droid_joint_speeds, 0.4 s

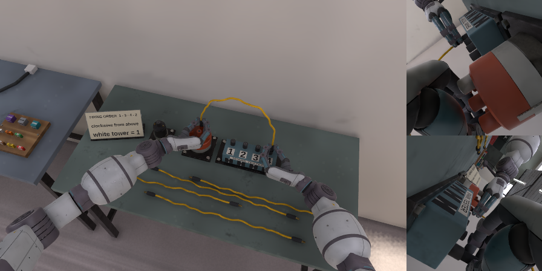R joints 54 46 -67 67 3 46 -35, 821 -236 117, 93 37 3, -37 93 2, 7, tips 19 46 152, 33 73 156, 9 72 155. L joints 43 29 -47 80 -24 12 -25, 853 70 139, 99 -11 2, 11 99 0, 7, tips 22 -45 153, 33 -75 155, 12 -71 154. Torso joints 551. Camera 143 -172 1149, 53 17 -83, 29 -96 -2

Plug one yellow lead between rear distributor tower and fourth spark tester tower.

[0.05, -0.02, -0.04, -0.08, -0.05, 0.12, 0.04, 1.00, 0.000, 0.000, 0.000, 0.000, 0.000, 0.000, 0.000, 0.000, 0.000, 0.00, 0.00, 0.00, 0.00, 0.00, 0.00, 0.00, 1.00, 0.000, 0.000, 0.000, 0.000, 0.000, 0.000, 0.000, 0.000, 0.000, 0.000]
